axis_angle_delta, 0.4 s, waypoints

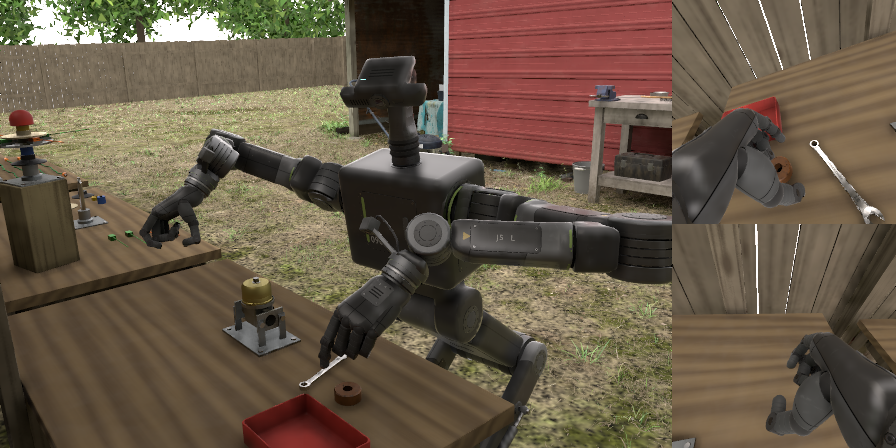R 481 -263 998, 27 38 -88, 82 -58 0, 24, tips 17 20 106, 16 74 107, 6 43 74, -10 40 66, -21 40 59. L 471 203 923, 11 -33 -94, -99 -4 -10, 40, tips 15 -9 124, 15 -85 125, 7 -43 74, -10 -40 66, -21 -39 60. Base. Camera 1068 800 1378, -68 -68 -28, -70 71 -4

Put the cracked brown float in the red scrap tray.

right position: 0.0 0.0 0.0; gripper: 2.4; thumb: 0.0 0.1 0.1; index: 0.0 0.0 0.0; middle: 0.0 0.0 0.0; ring: 0.0 0.0 0.0; little: 0.0 0.0 -0.1
left position: 1.2 2.6 -0.4; rotation: -0.25 0.07 0.97 35.8; gripper: 4.0; thumb: 0.0 0.0 0.0; index: 0.0 0.0 0.0; middle: 0.0 0.0 0.0; ring: 0.0 0.0 0.0; little: 0.0 0.1 0.0
base: 0.0 0.0 0.0
